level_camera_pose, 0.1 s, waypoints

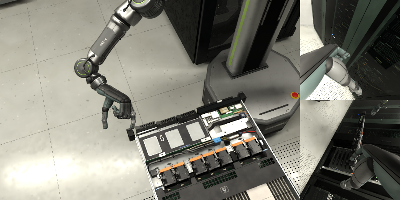R -168 992 492, -1 57 -82, 100 0 -2, 58, tips 18 4 148, 18 107 149, 7 52 88, -11 48 78, -25 46 71. L 1067 859 508, -17 60 -79, -98 -14 11, 114, tips 18 13 147, 25 -124 148, 5 -124 149, -15 -125 145, -33 -123 122. Camera 1741, -4 86 52, 100 5 0
R458748373499557418600500498058t500500500i500500500m500500500r500500500l500500500 L767715377483560421402486511114t500500500i500500500m500500500r500500500l500500500

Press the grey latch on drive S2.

R459748373499557418600500498058i500501500m500500499 L767715377483559421402486511114
